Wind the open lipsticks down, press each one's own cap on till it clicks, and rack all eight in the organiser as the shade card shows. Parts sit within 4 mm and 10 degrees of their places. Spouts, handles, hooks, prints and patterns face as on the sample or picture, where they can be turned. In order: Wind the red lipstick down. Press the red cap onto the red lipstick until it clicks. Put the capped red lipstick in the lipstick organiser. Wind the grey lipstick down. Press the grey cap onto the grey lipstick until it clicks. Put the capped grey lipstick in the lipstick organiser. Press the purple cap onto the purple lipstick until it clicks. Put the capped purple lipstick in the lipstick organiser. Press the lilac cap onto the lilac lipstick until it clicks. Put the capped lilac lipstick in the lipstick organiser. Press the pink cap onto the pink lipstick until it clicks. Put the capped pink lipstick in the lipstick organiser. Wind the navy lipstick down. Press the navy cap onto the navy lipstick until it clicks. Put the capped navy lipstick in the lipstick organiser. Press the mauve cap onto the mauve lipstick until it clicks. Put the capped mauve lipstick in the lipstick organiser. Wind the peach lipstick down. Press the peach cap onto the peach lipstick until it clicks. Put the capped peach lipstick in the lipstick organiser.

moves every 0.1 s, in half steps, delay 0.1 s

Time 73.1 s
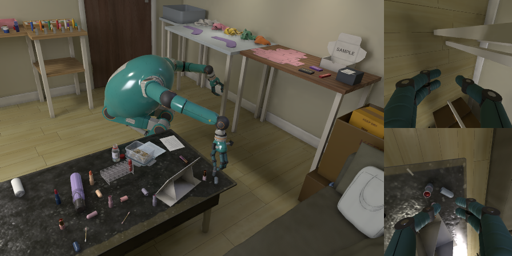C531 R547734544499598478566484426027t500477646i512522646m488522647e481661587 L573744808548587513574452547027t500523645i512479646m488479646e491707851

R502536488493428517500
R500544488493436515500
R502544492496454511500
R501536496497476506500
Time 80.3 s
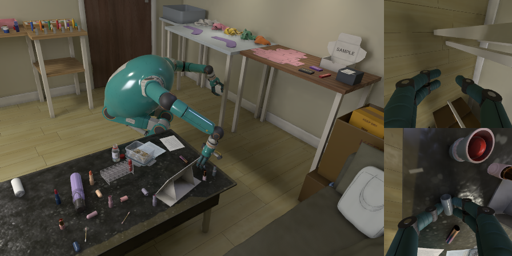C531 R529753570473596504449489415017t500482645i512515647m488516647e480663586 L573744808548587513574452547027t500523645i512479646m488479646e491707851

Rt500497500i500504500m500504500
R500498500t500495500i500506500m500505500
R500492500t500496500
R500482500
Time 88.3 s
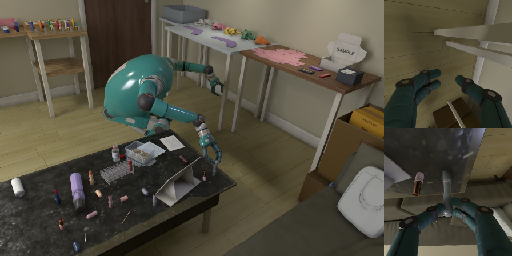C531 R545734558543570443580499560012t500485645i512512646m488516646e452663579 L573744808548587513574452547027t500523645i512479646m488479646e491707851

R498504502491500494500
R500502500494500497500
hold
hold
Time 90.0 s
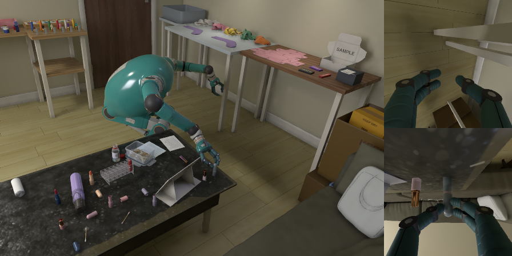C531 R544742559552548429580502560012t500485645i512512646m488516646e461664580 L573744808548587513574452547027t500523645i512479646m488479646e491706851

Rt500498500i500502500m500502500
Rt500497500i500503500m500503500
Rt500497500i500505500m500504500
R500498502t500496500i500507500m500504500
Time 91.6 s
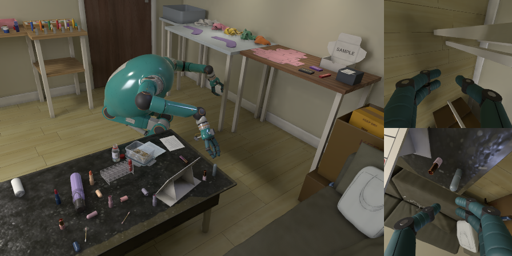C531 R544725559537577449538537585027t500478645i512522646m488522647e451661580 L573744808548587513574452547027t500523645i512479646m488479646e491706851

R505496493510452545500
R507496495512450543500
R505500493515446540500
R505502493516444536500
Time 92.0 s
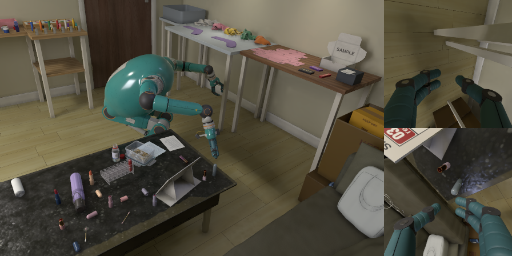C531 R545724557524591467493535593027t500478645i512522646m488522647e458661580 L573744808548587513574452547027t500523645i512479646m488479646e491706851

R505506493518444534500
R507510493519442530500
R506518491521442527500
R504524491520448522500
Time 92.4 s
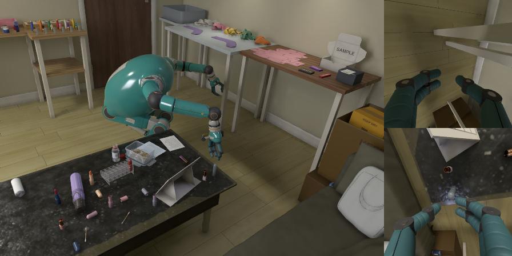C531 R546726556509599488448515584027t500478645i512522646m488522647e470661583 L573744808548587513574452547027t500523645i512479646m488479646e491706851

R503528494513464515500
R503528496509478508500
R500518498504490503500
hold
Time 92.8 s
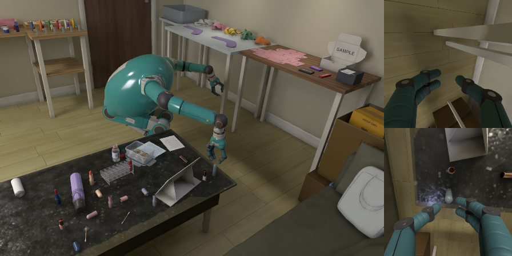C531 R546732555500600500429500570027t500478645i512522646m488522647e479662586 L573744808548587513574452547027t500523645i512479646m488479646e491706851

hold
hold
R500512498
R501524496
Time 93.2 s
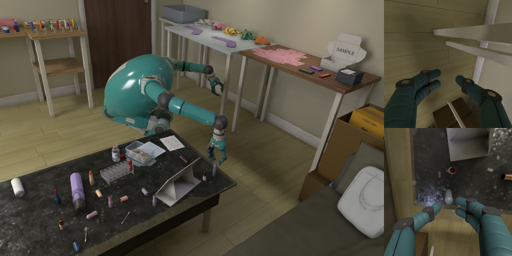C531 R546733555500600500429500570027t500478645i512522646m488522647e478663586 L573744808548587513574452547027t500523645i512479646m488479646e491706851

R500528498
R498524500
R498520500
R500514500
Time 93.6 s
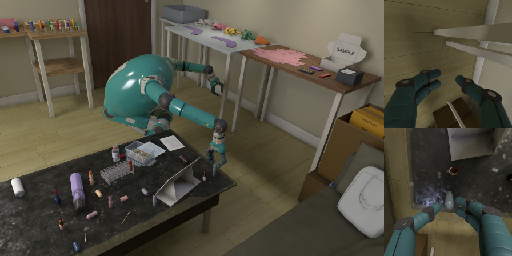C531 R546739555500600500429500570027t500478645i512522646m488522647e479664586 L573744808548587513574452547027t500523645i512479646m488479646e491706851

R502510500
R500506500
hold
hold
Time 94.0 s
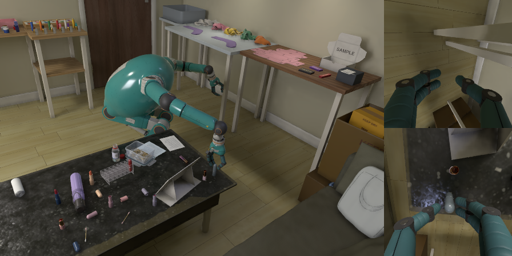C531 R546740555500600500429500570027t500478645i512522646m488522647e480664586 L573744808548587513574452547027t500523645i512479646m488479646e491706851

hold
Rt500504501i500496501m500495500
R500498500
Rt500505500i500496500m500495500
R500500500t500506500i500494500m500495500
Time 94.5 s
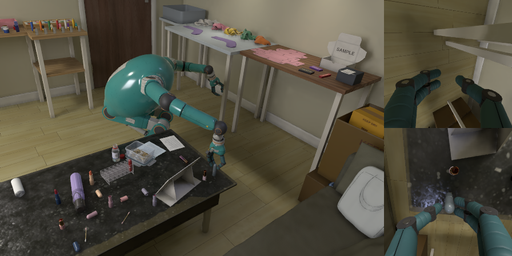C531 R546740555500600500429500570020t500481646i512519647m488517647e480664586 L573744808548587513574452547027t500523645i512479646m488479646e491706851

Rt500506500i500494500m500495500
Rt500506500i500495500m500494500
Rt500501500i500494500m500499500
Rt500507497i500495498m500495498
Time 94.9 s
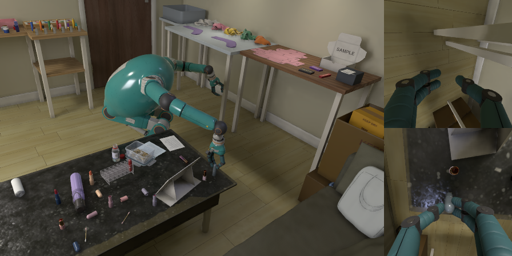C531 R546740555500600500429500570012t500485647i512514647m488514647e480664586 L573744808548587513574452547027t500523645i512479646m488479646e491706851

Rt500518491i500487494m500487494
R500502500t500526486i500482491m500481491
R500504500t500520490i500485493m500485493
R500508500
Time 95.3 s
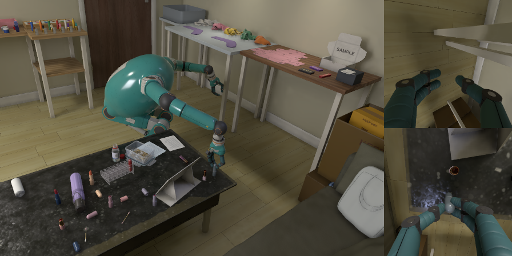C531 R546741555500600500429500570008t500488645i512513647m488512646e480664586 L573744808548587513574452547027t500523645i512479646m488479646e491706851

R500512500i500484493
R500516500t500522489i500482492m500483493
R500520500t500524487i500481491m500482492
R500524500t500526485i500479490m500480491 L500500498
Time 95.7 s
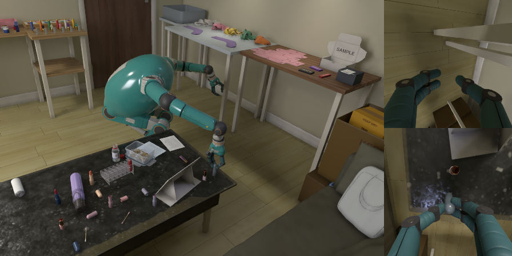C531 R546741555501600500429501570007t500488645i512513646m488512646e480664586 L573744808548587513574452547027t500523645i512479646m488479646e491706851

R498524500
R498526500
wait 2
R496516499
R496506499
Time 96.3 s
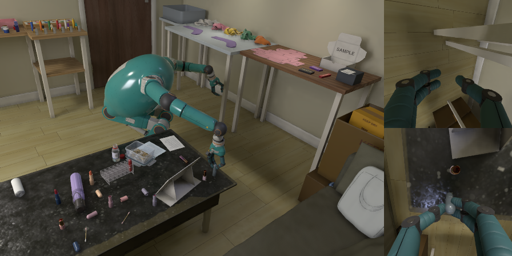C531 R546742555501600500429501570006t500489644i512513646m488511645e481665586 L573744808548587513574452547027t500523645i512479646m488479646e491706851

R498496500
R498488500
R500480500
R500478500
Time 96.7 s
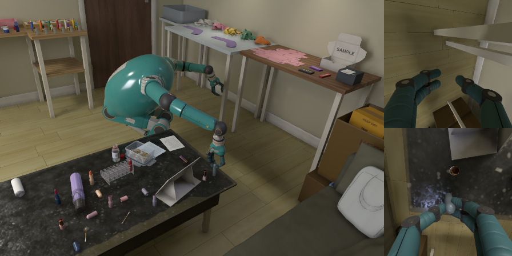C531 R546740555500600500429500570007t500489644i512514646m488512646e480664586 L573744808548587513574452547027t500523645i512479646m488479646e491706851

R500484500
R500492500
hold
hold
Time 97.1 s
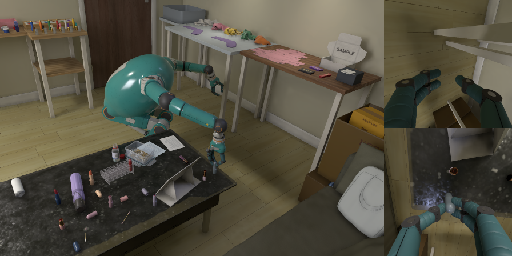C531 R546737555500600500429500570007t500489644i512514646m488512646e479663586 L573744808548587513574452547027t500523645i512479646m488479646e491706851

hold
R500488500t500520490i500481493m500484493
R498474502500502500500t500517492i500484494m500486494
R488442500500512500500t500514493i500486494m500488495
R474414499502526500500t500513494i500487495m500489496
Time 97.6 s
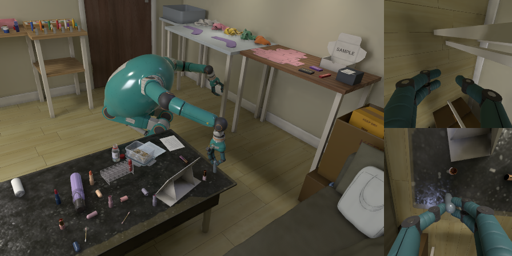C531 R545733555500600500430500571007t500489644i512514647m488512646e477661585 L573744808548587513574452547027t500523645i512479646m488479646e491706851

R447408498502550502500t500512495i500488495m500490496
R427422498500572502500t500511496i500489496m500491497
R419438499500580502500
R417452498502582502500t500511495i500490496m500492497
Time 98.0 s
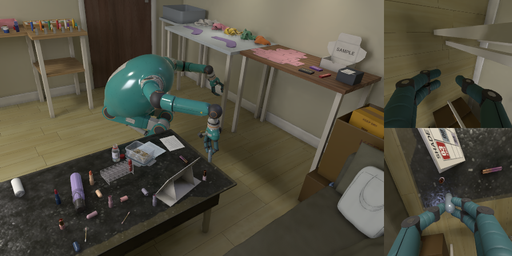C531 R533714554501600499466501594008t500488645i512514647m488512646e460661581 L573744808548587513574452547027t500523645i512479646m488479646e491706851

R417462498502584502500
R417468498502584502500t500510496e426514494
R417474496502582500500i500491497e427510498
R417478496502582500500e431512501
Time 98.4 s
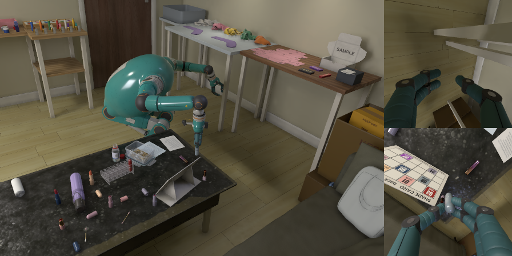C531 R515705554501600498528501596008t500488645i512514647m488512646e443664579 L573744808548587513574452547027t500523645i512479646m488479646e491706851

R417480498502584502500m500493497e432510505
R417484498502584502500e426482514
R417488498500582500500e420460523
R419488499500582500500e421466528
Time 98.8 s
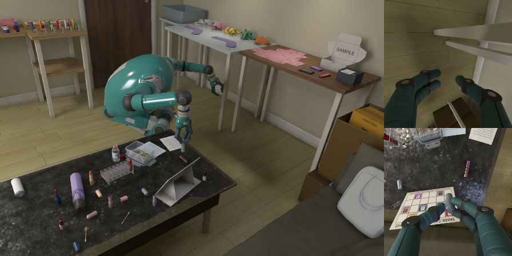C531 R496701553501600498580501560008t500488645i512514647m488512646e426661582 L573744808548587513574452547027t500523645i512479646m488479646e491706851

R417490496502584500500e428484527
R419494497502584498500e432496528
R419498499502582498500e433502530
R417500498502582500500e434500534
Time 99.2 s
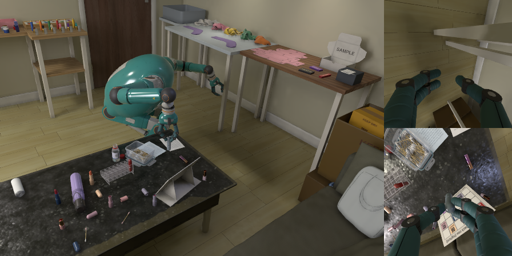C531 R478699553501600497600499501008t500488645i512514647m488512646e411659588 L573744808548587513574452547027t500523645i512479646m488479646e491706851

R417502496502584500500e438498537
R417506496500582498500e439496541
R417510498500582498500e441502542
R417514498502584498500e445506542
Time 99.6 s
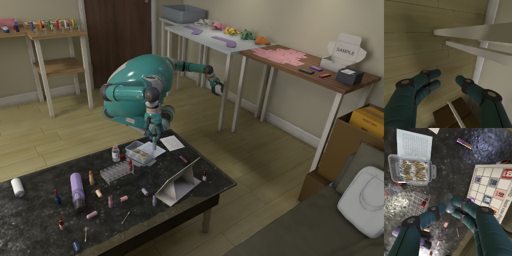C531 R459699552501600496581497442008t500488645i512514647m488512646e397659597 L573744808548587513574452547027t500523645i512479646m488479646e491706851

R417518496502582498500e451504543
R417524498502582498500
R417532498500582498500
R419542497500582498500
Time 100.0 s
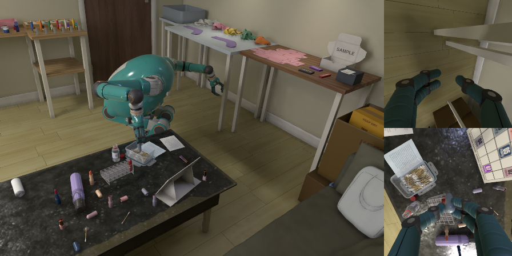C531 R441704552501600496531495405008t500488645i512514647m488512646e386661607 L573744808548587513574452547027t500523645i512479646m488479646e491706851

R423562497502576498500
R435576498502564498500
R460566498500540498500
R484546501500518500500
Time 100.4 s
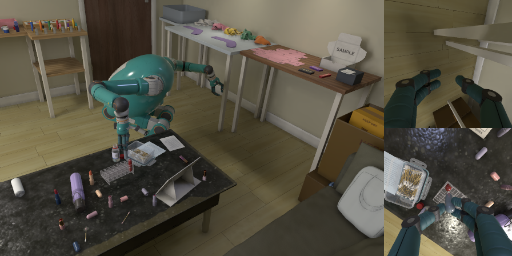C531 R425717551501600495479496402008t500488645i512514647m488512646e380667614 L573744808548587513574452547027t500523645i512479646m488479646e491706851

R496522501
R500508500
hold
hold
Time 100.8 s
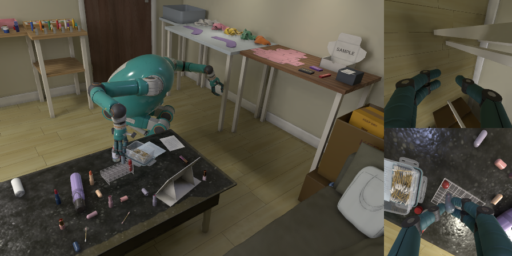C531 R424722551501600495475495403008t500488645i512514647m488512646e380668615 L573744808548587513574452547027t500523645i512479646m488479646e491706851

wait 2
R502502500
R502508500502502502500
R502512500
R500514500
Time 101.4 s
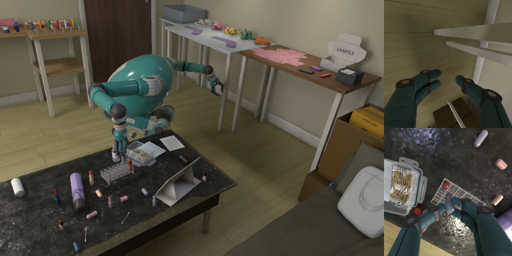C531 R424723551500600496474496403008t500488645i512514647m488512646e380668614 L573744808548587513574452547027t500523645i512479646m488479646e491706851

R500516500
R500518500
R500524500
R500528500
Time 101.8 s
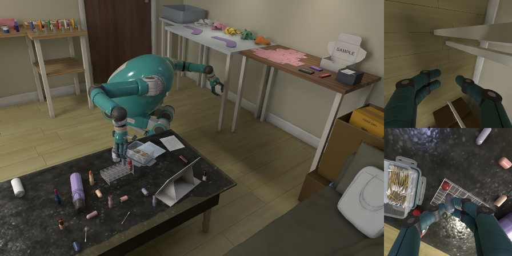C531 R424727551500600496474496403008t500488645i512514647m488512646e380671614 L573744808548587513574452547027t500523645i512479646m488479646e491706851

R500528500
R500526500
R500522500
R500518500
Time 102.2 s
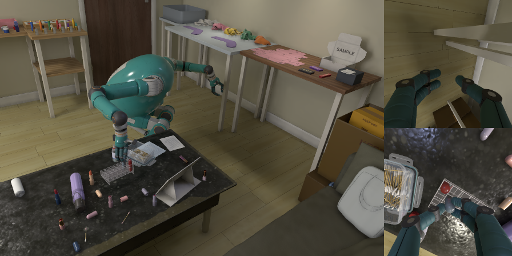C531 R424733551500600496475496403008t500488645i512514647m488512646e380673614 L573744808548587513574452547027t500523645i512479646m488479646e491706851

hold
hold
hold
hold
Rt500507497i500493497m500495498
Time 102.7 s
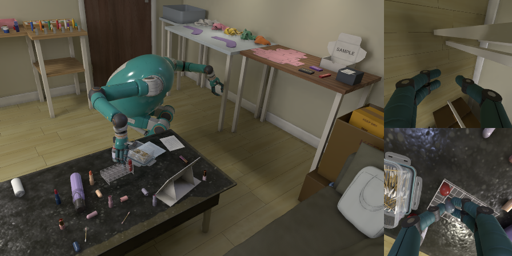C531 R424734551500600496475496403008t500488645i512514647m488512646e380674614 L573744808548587513574452547027t500523645i512479646m488479646e491706851

R500498500t500503499i500498499m500498499
Rt500499500i500501500m500501500
Rt500498500i500502500m500502500
Rt500497500i500503500m500503500
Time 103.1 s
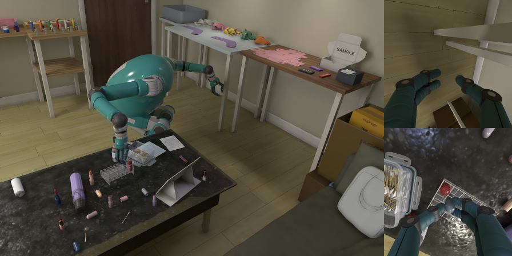C531 R424734551500600496474496403012t500486645i512516647m488514647e380674614 L573744808548587513574452547027t500523645i512479646m488479646e491706851

R500498500t500496500i500504500m500504500
R500492500t500492500i500508500m500508500
R500480500i500505500m500506500
R504458501500498500500i500502500
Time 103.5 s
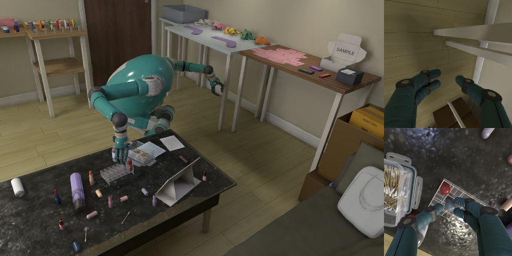C531 R424732551500600496474496403026t500479645i512522647m488520646e380673614 L573744808548587513574452547027t500523645i512479646m488479646e491706851

R516440503500492500500
R549438508500474502500
R585444512502458502500
R605454514502448502500
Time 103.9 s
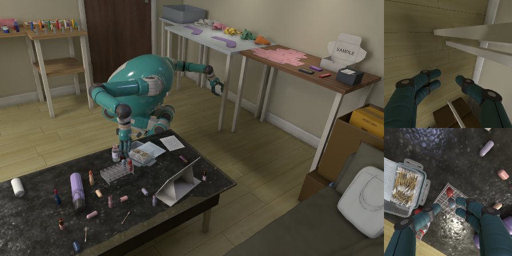C531 R435719553499600496493496400028t500477645i512522647m488522647e384666609 L573744808548587513574452547027t500523645i512479646m488479646e491706851

R611464517502446500500
R615472518502444500500
R615476518500444500500
R613480516500444500500
